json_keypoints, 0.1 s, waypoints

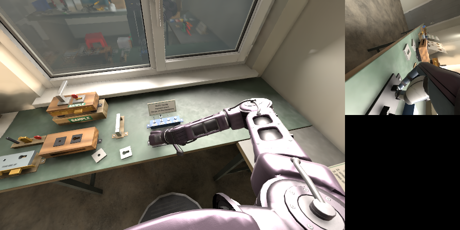R 433 -13 785, 50 -2 -87, 4 100 0, 0, tips 12 33 104, 14 47 105, 6 37 58, -8 34 52, -18 33 47. Base. Head -14 52. Camera 124 -20 1372, 60 -15 -79, -24 -97 0
{"arm": {"points": [372.7, -10.8, 889.0, 432.2, -22.6, 784.9, 432.9, -2.6, 785.0], "thumb": [12.4, 32.6, 104.1], "index": [13.6, 47.2, 104.9], "middle": [5.8, 36.6, 57.8], "ring": [-8.0, 34.0, 51.7], "little": [-17.8, 33.4, 46.6]}, "base": [0.0, 0.0, 0.000], "head": [-0.245, 0.902]}

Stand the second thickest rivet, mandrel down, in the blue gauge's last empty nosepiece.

{"arm": {"points": [385.6, -16.7, 910.4, 434.1, -25.0, 800.5, 436.3, -4.9, 801.8], "thumb": [13.4, 36.2, 102.9], "index": [14.1, 44.1, 103.9], "middle": [5.7, 36.5, 58.4], "ring": [-8.0, 34.0, 52.2], "little": [-17.2, 33.5, 48.1]}, "base": [0.2, 0.0, 0.000], "head": [-0.243, 0.902]}
